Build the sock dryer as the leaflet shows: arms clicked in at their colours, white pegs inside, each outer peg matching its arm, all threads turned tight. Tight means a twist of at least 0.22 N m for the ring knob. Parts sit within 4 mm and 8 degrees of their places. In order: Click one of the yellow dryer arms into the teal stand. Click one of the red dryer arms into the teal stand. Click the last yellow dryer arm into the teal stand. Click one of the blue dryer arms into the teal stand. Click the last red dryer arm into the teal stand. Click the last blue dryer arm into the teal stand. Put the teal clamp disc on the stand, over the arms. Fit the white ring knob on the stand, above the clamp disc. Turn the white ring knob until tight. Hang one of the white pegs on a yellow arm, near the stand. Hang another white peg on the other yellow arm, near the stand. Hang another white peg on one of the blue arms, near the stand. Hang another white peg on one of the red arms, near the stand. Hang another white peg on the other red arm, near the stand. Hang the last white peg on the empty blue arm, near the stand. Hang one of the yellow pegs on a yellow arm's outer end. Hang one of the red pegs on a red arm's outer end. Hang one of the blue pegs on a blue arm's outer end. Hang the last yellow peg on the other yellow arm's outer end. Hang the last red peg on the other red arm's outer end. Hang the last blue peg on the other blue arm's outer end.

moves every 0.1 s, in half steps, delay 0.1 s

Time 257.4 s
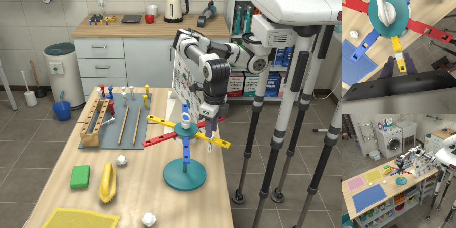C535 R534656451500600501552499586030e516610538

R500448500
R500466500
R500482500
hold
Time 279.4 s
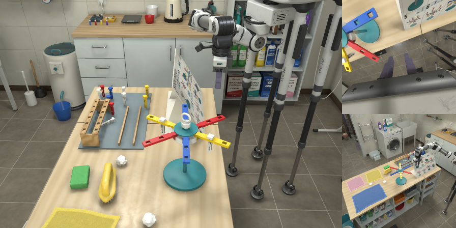C535 R548645510501600499518501598030e534608596

B489463522
B490465521
B491469519
B492472517
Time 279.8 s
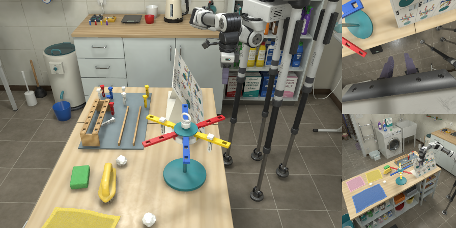C535 R556645519501600499511501599030e536608604

B493476515
B494480513
B495484510
B496488507
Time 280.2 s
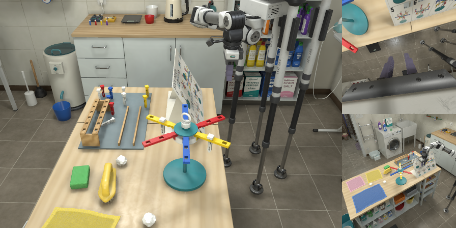C535 R560645524501600499507501600030e537608609

B498492504
hold
B500497502
B501494504
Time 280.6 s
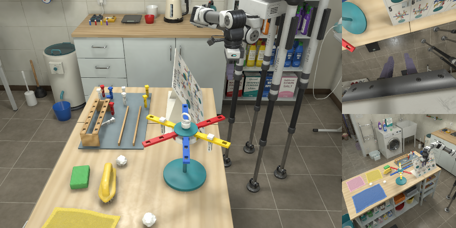C535 R561645526501600499506501600030e537608611

B502489507
B503484510
B503480513
B503476516
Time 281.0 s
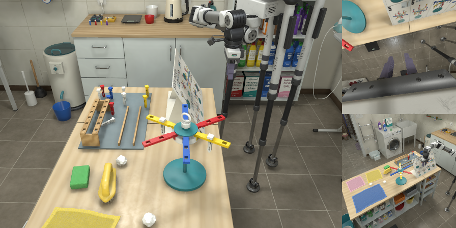C535 R561645528501600499503501600030e536608612

B504472519
B505469521
B506466522
B506463524
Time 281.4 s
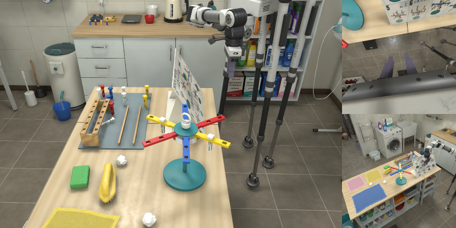C535 R563645532501600499498501600030e532608614

B506461526
B507459527
B507458527
B507457528
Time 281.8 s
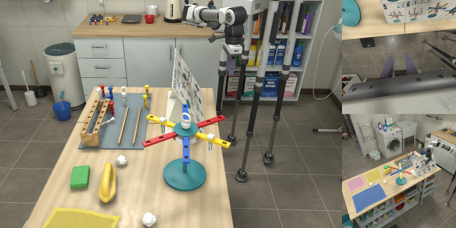C535 R563645538501600499490501599030e527608618

B508457528
B508457528
B507457528
B507458528
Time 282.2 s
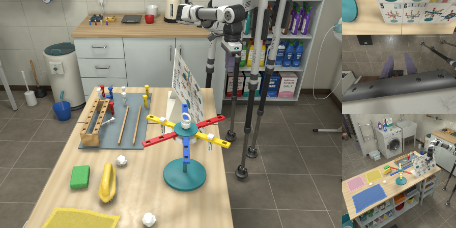C535 R563645544501600499481501598030e520608621

B507460527
B506463525
B506465523
B505468521
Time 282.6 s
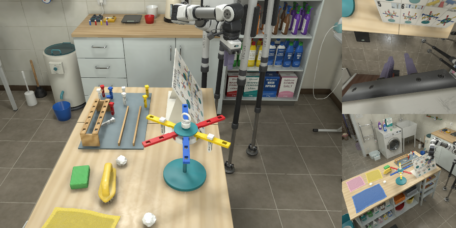C535 R563645550501600499473501596030e514608623

B505471519
B504474517
B503478514
B502482512
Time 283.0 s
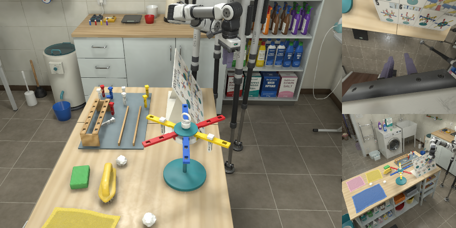C535 R563645554501600499468501595030e509608624

B502487509
B502491506
hold
B502496503
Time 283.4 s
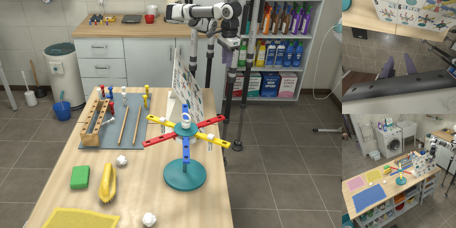C535 R563645556501600499466501594030e507608625

B505490507
B510481513
B515473518
B518467522
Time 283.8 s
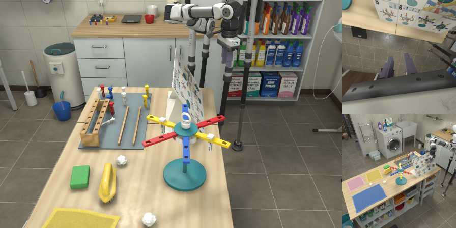C535 R562645556501600499463501593030e505608624

B520465525
B520465525
B518468523
B515473519
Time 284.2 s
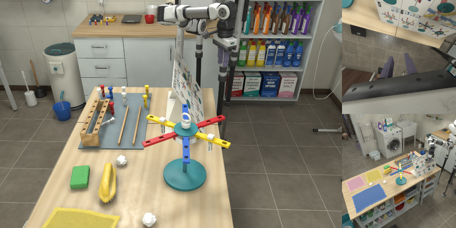C535 R558645556501600500457501590030e497608619

B511480514
B506489508
hold
hold
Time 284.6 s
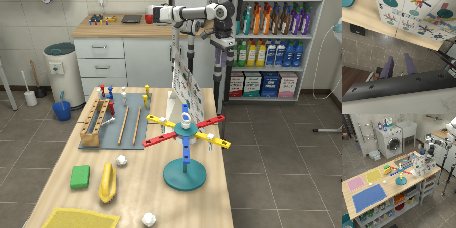C535 R556645556502600500453501588030e492608616

hold
hold
hold
hold
